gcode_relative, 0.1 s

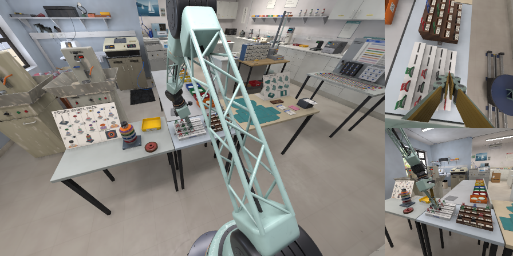R 822 -73 108, 1 -33 -94, -100 0 -1, 2. Camera 60 182 786, 72 -25 -65, -33 -94 0

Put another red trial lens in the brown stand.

G91 G1 X1.9 Y-14.8 Z6.6 A1.3 B0.0 C0.1 S0.0
